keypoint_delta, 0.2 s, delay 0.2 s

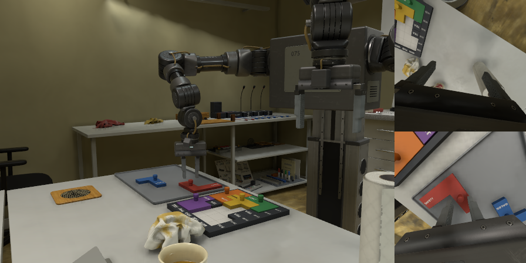R -29 314 1164, 0 100 0, -99 0 -14, 34. L 271 81 684, 0 100 0, 70 0 -71, 110. Camera 1122, 0 13 99, 100 2 0

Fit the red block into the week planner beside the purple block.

R500521500500500500500500500 L500500500500500500500500500
